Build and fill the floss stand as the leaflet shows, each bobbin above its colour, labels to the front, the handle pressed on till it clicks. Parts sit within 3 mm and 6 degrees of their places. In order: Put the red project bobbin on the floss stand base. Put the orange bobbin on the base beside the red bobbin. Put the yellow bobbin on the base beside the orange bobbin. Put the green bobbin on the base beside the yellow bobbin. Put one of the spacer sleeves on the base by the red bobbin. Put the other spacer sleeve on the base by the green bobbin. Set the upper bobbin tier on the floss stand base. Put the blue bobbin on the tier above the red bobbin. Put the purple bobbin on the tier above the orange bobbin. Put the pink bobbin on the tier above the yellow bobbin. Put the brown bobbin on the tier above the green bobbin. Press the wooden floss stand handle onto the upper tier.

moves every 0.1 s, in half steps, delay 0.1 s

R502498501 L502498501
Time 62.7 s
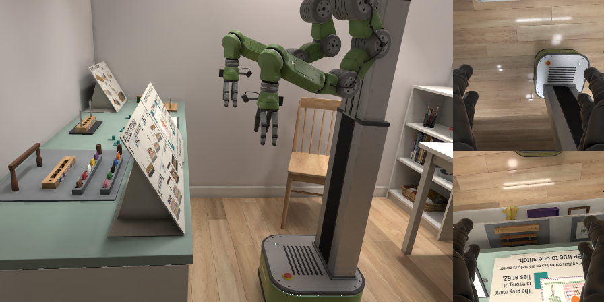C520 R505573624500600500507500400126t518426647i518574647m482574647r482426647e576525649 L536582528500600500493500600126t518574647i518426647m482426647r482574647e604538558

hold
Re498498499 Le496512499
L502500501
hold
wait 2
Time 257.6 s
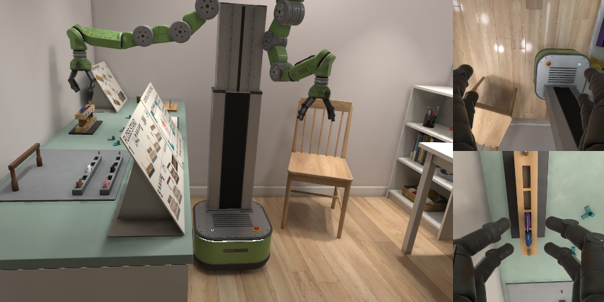C520 R326577663502600500599498515040t518472647i518528647m482528647r482472647e402511667 L605586624500600499401500486126t518574647i518426647m482426647r482574647e571545688

B541501500
B549501500
B555500500
L503500499 B557500500
B558500500
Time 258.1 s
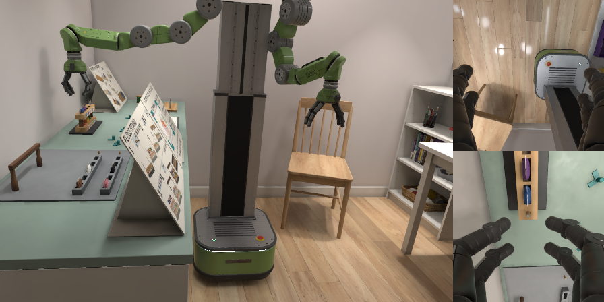C520 R330577635502600501599498515040t518472647i518528647m482528647r482472647e405511641 L609586596500600500401500486126t518574647i518426647m482426647r482574647e575545662

B557501500
B554500500
B548500499
B542500500
B534501500
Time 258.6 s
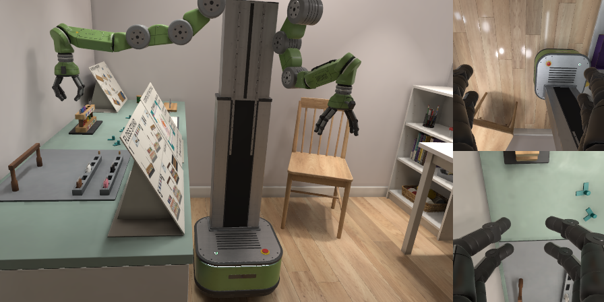C520 R334577608502600501599498515040t518472647i518528647m482528647r482472647e409511614 L612587568500600500401500486126t518574647i518426647m482426647r482574647e578545635

B524500500
B513500500
hold
hold
hold
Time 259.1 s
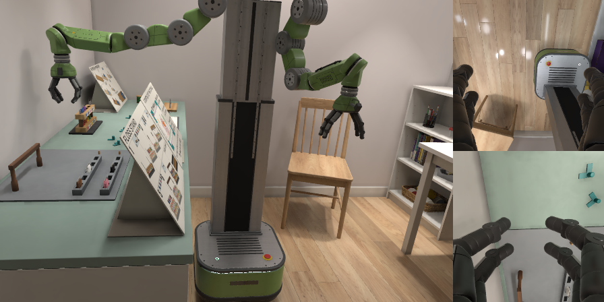C520 R335577602502600501599497515040t518472647i518528647m482528647r482472647e410511608 L613586562500600500401500486126t518574647i518426647m482426647r482574647e579545628

hold
hold
hold
hold
hold
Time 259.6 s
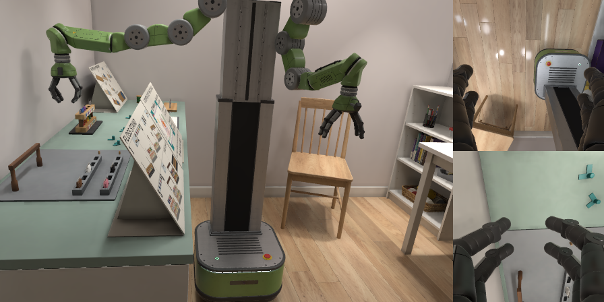C520 R335577602502600501599498515040t518472647i518528647m482528647r482472647e410511608 L613586562500600500401500486126t518574647i518426647m482426647r482574647e579545628

hold
R510496494
R519494478
R532500462
R540504450
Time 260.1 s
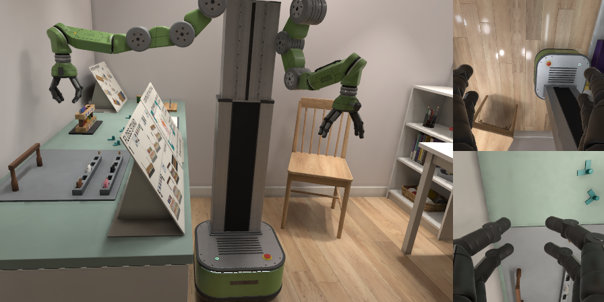C520 R338577598502600501599498515040t518472647i518528647m482528647r482472647e414514605 L613586562500600500401500486126t518574647i518426647m482426647r482574647e579545628

R549510435
R556514425
R561518419500500500500
R564520418
R565520416
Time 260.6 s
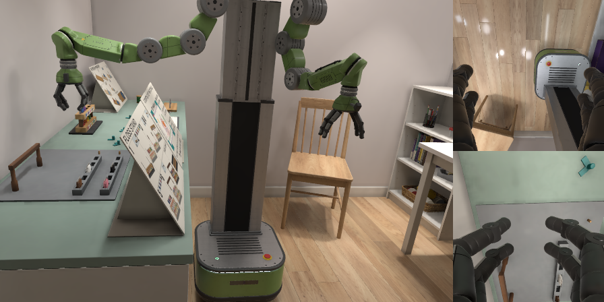C520 R353581577501600501599499515040t518472647i518528647m482528647r482472647e426524597 L613586562500600500401500486126t518574647i518426647m482426647r482574647e579545628

R565520416498500499500
R563522415
R563524415
R563524415
R565522416
